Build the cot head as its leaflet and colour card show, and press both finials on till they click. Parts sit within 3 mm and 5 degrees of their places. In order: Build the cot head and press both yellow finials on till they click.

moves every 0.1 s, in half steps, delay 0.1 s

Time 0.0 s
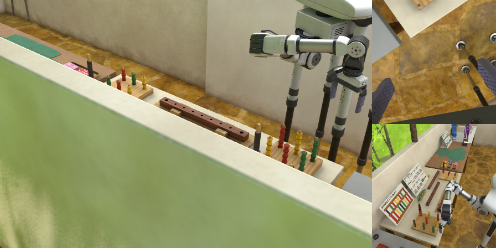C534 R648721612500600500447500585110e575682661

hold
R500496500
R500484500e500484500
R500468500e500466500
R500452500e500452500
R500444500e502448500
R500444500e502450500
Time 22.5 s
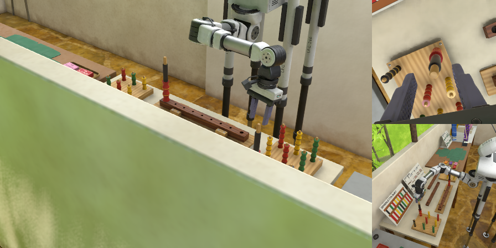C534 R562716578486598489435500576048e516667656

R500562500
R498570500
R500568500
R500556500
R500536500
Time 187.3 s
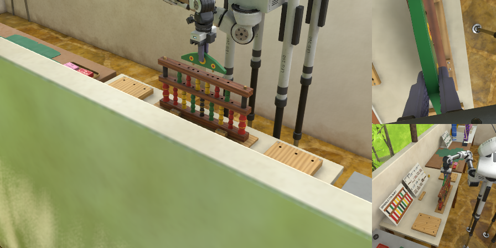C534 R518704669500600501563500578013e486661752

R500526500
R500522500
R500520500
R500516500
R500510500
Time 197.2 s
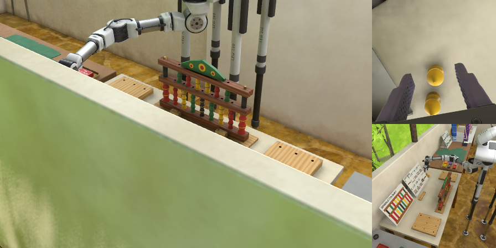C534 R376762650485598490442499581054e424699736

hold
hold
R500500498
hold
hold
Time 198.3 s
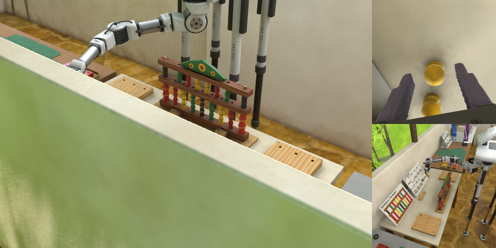C534 R379772651486599491442499581054e424703739

R500540500
R502518500
R500506500
hold
R500500500500500500460
R500498500500500500460
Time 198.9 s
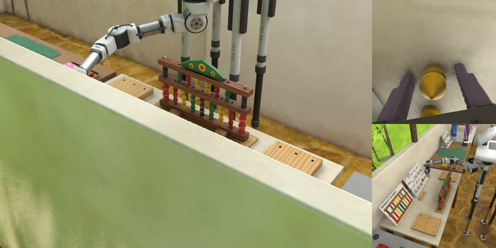C534 R379780651486599491441499581054e425708738

R500498500500500500460
R500500500500500500460
R500500500500500500461
hold
R500498500
R500488500
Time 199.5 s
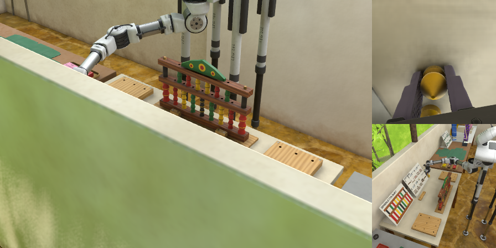C534 R379779651486599491441499581028e425708738

R501472502500502500500e498496508
R507448514500506500500e493482523
R514430530500508500500
R529414544500512500500
R545412552500514498500
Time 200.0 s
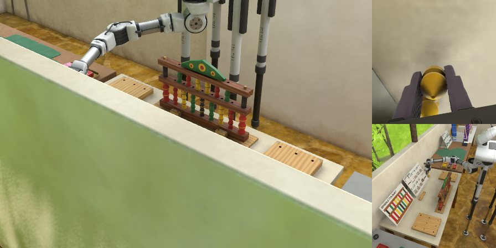C534 R380770654485598491444499583028e424704742

R564416552500516498500
R575420546500516498500
R583422540500516498500
R588424535502518499500
R591428533502518499500
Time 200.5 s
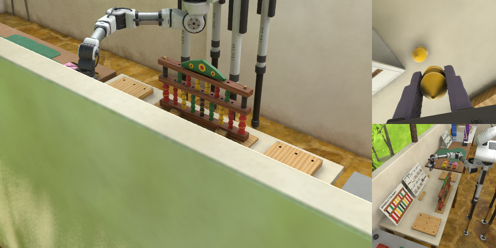C534 R396749666484598492455500590028e422693759

R593430532500518498500e504466528
R593430534500518498500e504470526
R592428536500520498500
R592428538500520498500
R592430538500520498500
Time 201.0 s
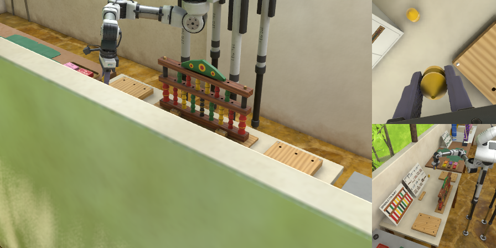C534 R418731674482598495470499595028e423683766

R592430538500518498500e519422517
R592430536500518498500e523414516
R592430536500520498500
R594432536500520498500
R594434536502518499500
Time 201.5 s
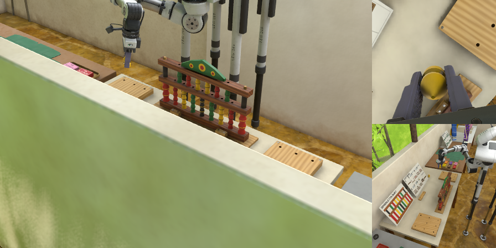C534 R441713683482598497486500599028e427667771

R596436537500518498500
R594440536500518498500e513464489
R588448535500516498500
R572470527500512498500
R555492521502510499500
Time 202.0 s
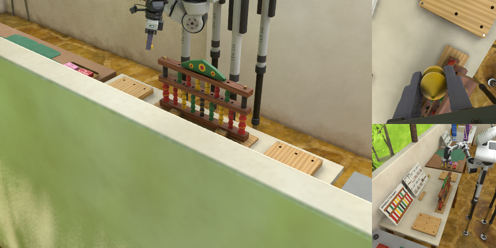C534 R464698692482598500502500600028e431655770

R532512512500508498500
R515522506
R504518501500502498500
hold
hold
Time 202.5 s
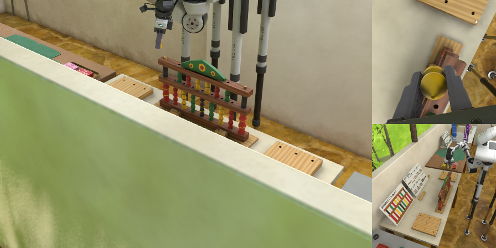C534 R472700695482598502507500600028e432653769

hold
B496501500
B485502500
B472502500
B468502500
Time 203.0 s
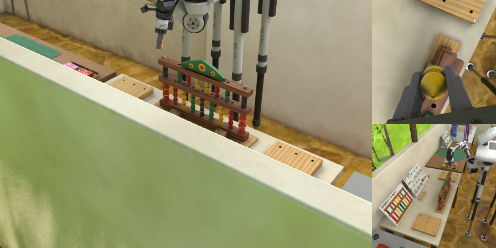C534 R474700697483599502507499600028e434653770

B477502500
R499502498
hold
hold
hold
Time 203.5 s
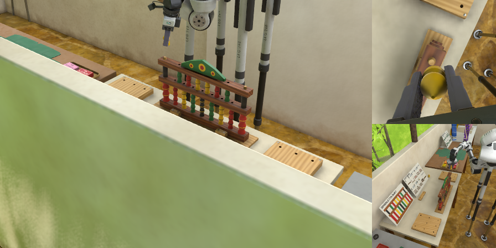C534 R479700703483598502507499600028e440653777

hold
hold
R499504498
R493516494
R488532491
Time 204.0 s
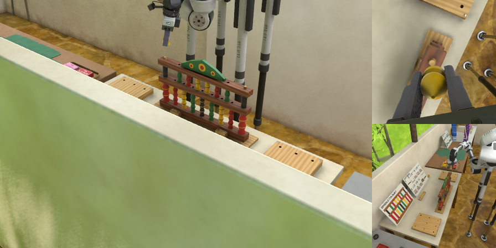C534 R479700703483598502507499600028e440653776

R489548493
R495554497
R500550500
R502540500
R500526500
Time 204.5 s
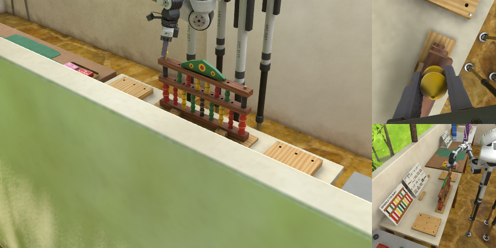C534 R478712702482598502507499600028e438657775

R500516500
R500512500
R500512500
R500512500
R500510500
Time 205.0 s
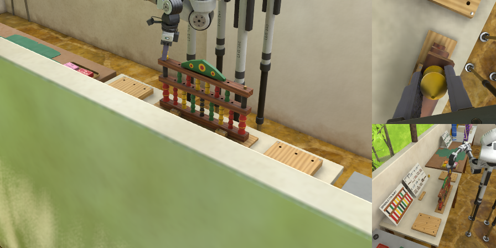C534 R478716702483598502507499600028e437659775

R500510500
R500510498
hold
hold
R500506500
R500500500
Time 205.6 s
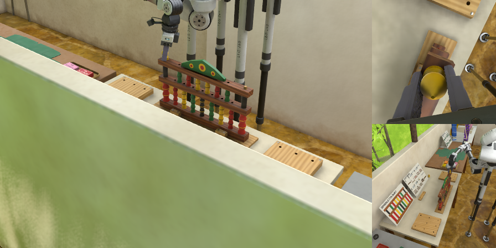C534 R478716702482598502507499600028e437659774

hold
R500498500
hold
hold
R500498500500500500526
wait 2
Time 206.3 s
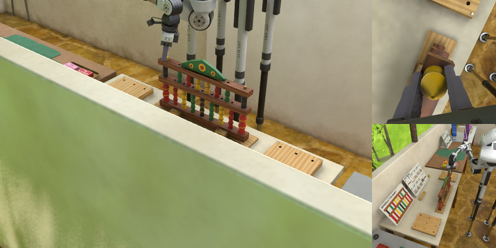C534 R478716702482598502507499600030e437659775

R500500500
hold
hold
R500494500
R500482500
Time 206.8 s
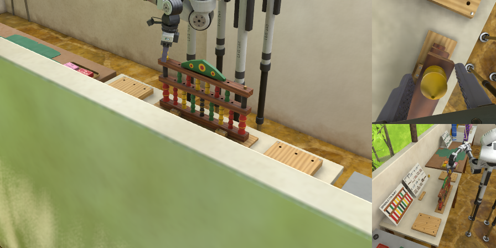C534 R478716702482598502507499600054e437659775

R500464500
R500442500
R493438496
R481448494499502498500
R460476485499506496500
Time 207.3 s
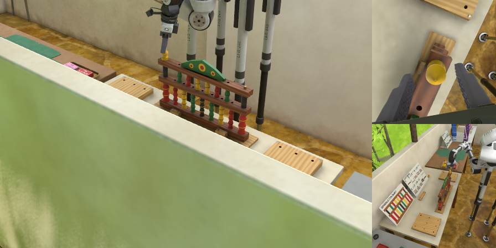C534 R477705701483598502507499600054e438656776

R436502475499508496500
R418528464500508498500
R411544457499508498500
R410552452499510496500
R411556451499510496500
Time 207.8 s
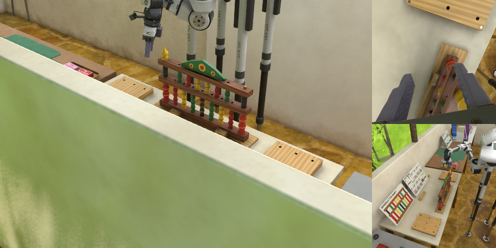C534 R459709694486599502514500599054e436661776

R411558449499510496500
R413560449497510495500
R413562449497510497500
R413562451497510497500
R413562449497510497500
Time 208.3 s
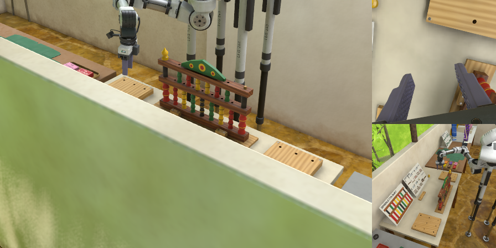C534 R437723681491600503523499597054e432671770

R413562451497512495500
R413562449497512495500
R413564449499510496500
R415564449499510498500
R417566450499510498500
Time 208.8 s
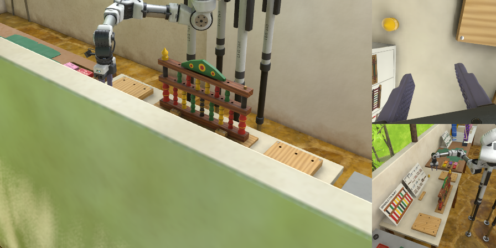C534 R416739669496600503532499595054e431681759

R417568450497508497500
R419572450497508497500
R428574457499508498500
R445574465498506500500
R463564475498504501500
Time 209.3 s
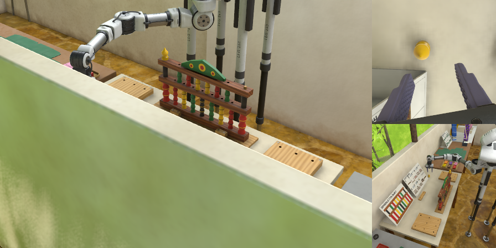C534 R396757658501600502539498592054e433692741

R480548487498502501500
R493528494
R499512498
R500504498
hold
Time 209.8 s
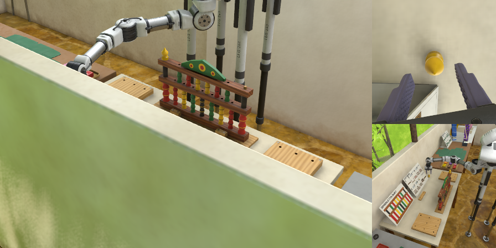C534 R393765656500600501540499591054e435698735

hold
R502514500
R502532500
R502552500
R500562500
R500556500
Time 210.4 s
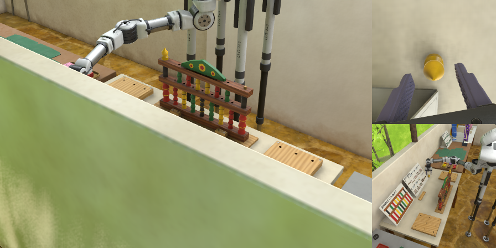C534 R393771656500600501540499591054e435701735

R500538500
R500518500
hold
hold
R500500500500500500460
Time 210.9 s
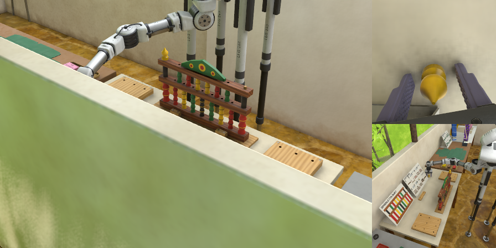C534 R393780656500600501540499591054e436705734

R500500500500500500460
R500500500500500500460
R500500500500500500460
R500500500500500500469
hold
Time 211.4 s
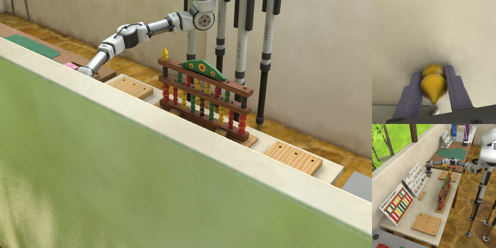C534 R393780656500600501540499591029e436705734

R500498500
R500488500
R503474503
R519454515500498500500
R543440528500496500500
R569436539500496500500
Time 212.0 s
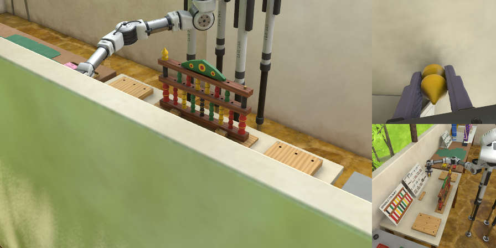C534 R395773658500600501540500592029e435702736

R590440537500494498500
R603444524500494498500
R607444506500494498500
R610446493502494499500
R610448487502494499500
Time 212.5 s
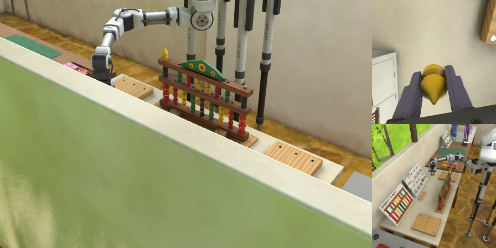C534 R418758663499600500535500594029e430693752

R611450481500494498500
R610448478500494498500
R611448474500492498500
R609450474e510482459
R608452476500494498500e512482458
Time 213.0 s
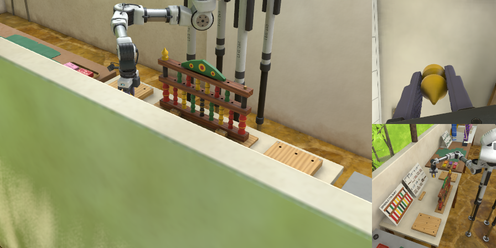C534 R446745658499600501530500595029e432685748

R610452478500494498500
R609452480500492500500
R609450480500492500500
R609452482500492500500
R611452483500494498500
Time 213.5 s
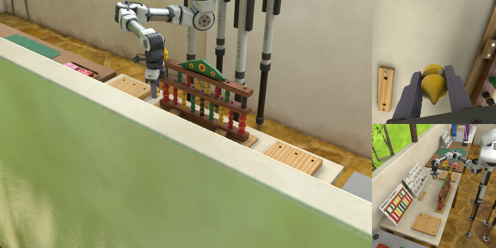C534 R473733653499600501524500597029e436679736

R611452483500494498500
R609452482500494500500
R609452480500492500500
R609452480500492500500
R609452480500494500500
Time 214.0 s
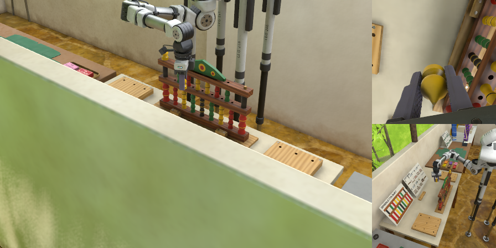C534 R501721648499600501518499598029e445671720

R609454480500494500500
R610456478500494498500
R612456479499494498500
R612456479498494500500
R612458479498494500500
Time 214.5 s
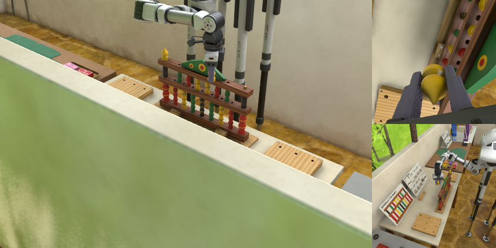C534 R528709643500600501513499599029e461664704

R612462479500494500500
R607470480500494500500
R592486482500494500500
R571504488
R541518493498498500500
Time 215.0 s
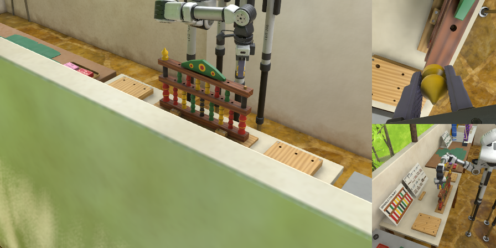C534 R554703638499600501508499600029e482659691

R517524496499498498500
R504518499
hold
hold
hold
R500518500
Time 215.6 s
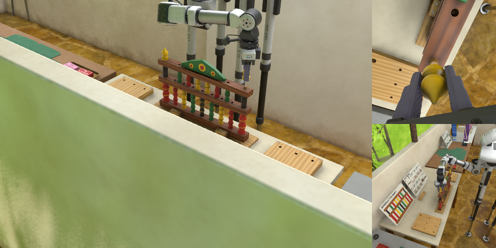C534 R558706637500600500507500600029e485661689

R500534498
R500540498
R500534498
R500524500
R500518500
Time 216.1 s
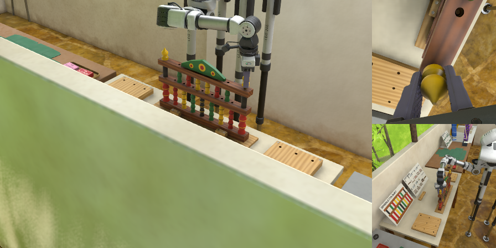C534 R558714637500600500507500600029e484664688

R500512500
R500512500
R500510500
R500510500
R500510500
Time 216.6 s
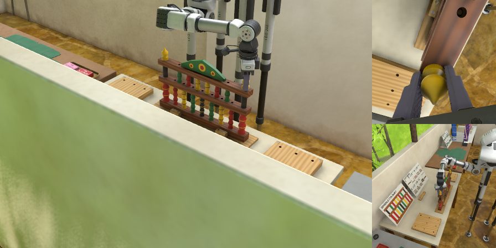C534 R558717637500600500507500600029e484666687

R500510500
R500510500
hold
R500504498
R500500498
R500498498
R500498500
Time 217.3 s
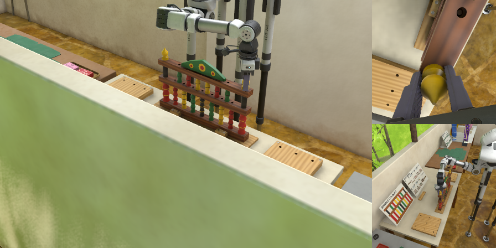C534 R558717637500600500507500600029e484666687

hold
hold
R500498500500500500525
hold
hold
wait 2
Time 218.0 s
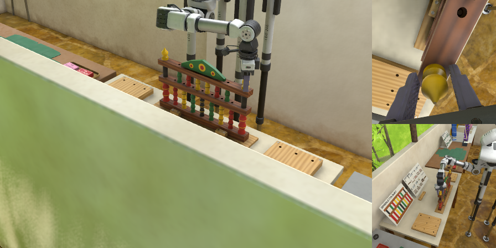C534 R558717637500600500507500600047e484666687

hold
R500494500
R500482500
R500462500500500500526
R502436500
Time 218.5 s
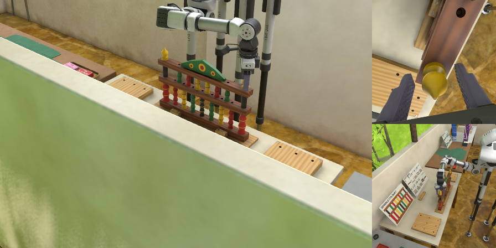C534 R558714637500600500507500600054e484665688

R510418500
R524410503
R546412505
R566414507
R574428507
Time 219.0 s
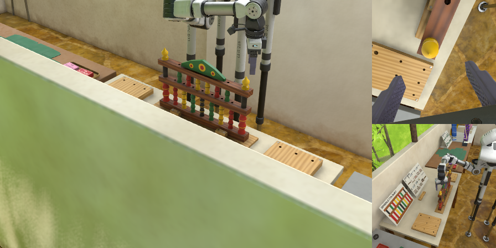C534 R564694637500600500507500600080e491656688

R570444508
R556472507
R538500505
R522522501
R510528500
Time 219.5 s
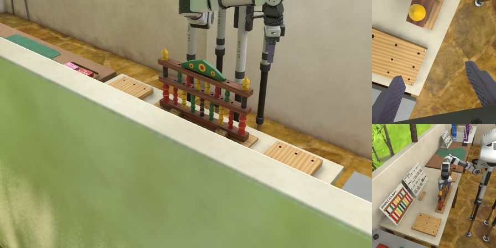C534 R578685639500600500507500600080e506651687

R504524501
hold
hold
hold
hold
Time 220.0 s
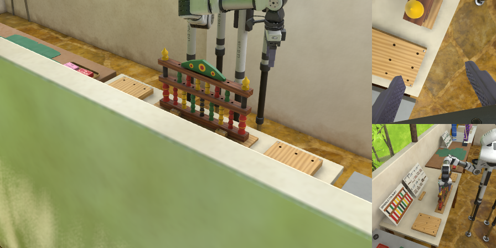C534 R579689639500600500507500600080e506653686

hold
hold
hold
hold
hold
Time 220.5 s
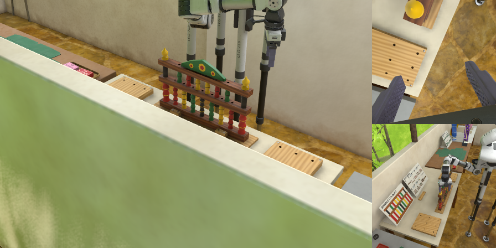C534 R579689639500600500507500600080e506653686

done
